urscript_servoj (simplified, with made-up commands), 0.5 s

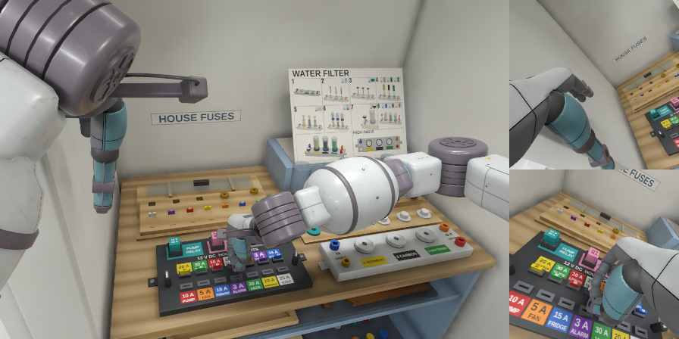R joints 103 21 -94 113 38 -91 109, 657 115 42, 4 13 -99, 97 -23 1, 0, tips 24 46 134, 28 66 136, 9 56 79. L joints 79 72 -14 134 68 -95 38, 574 360 410, 25 9 -96, -97 9 -24, 119, tips 22 14 152, 30 -130 154, 6 -130 154. Torso joints 453. Base. Camera 132 362 650, 75 -41 -52, -44 -90 7
right: servoj([1.8019, 0.3698, -1.6433, 1.9695, 0.6585, -1.5796, 1.9066])
right: rq_move(255)
right: set_thumb([0.024, 0.046, 0.134])
right: set_index([0.028, 0.066, 0.136])
right: set_middle([0.009, 0.056, 0.079])
left: servoj([1.3716, 1.2509, -0.2411, 2.3366, 1.1836, -1.6555, 0.6662])
left: rq_move(0)
left: set_thumb([0.022, 0.014, 0.152])
left: set_index([0.030, -0.130, 0.154])
left: set_middle([0.006, -0.130, 0.154])
set_torso([0.453])
set_base([0.000, 0.000, 0.0000])

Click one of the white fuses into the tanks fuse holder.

right: servoj([1.7782, 0.3654, -1.6548, 1.9507, 0.6328, -1.5634, 1.9072])
right: set_thumb([0.026, 0.061, 0.126])
right: set_index([0.031, 0.052, 0.127])
left: servoj([1.3728, 1.2478, -0.2446, 2.3318, 1.1808, -1.6551, 0.6630])
set_base([0.000, 0.000, 0.0001])
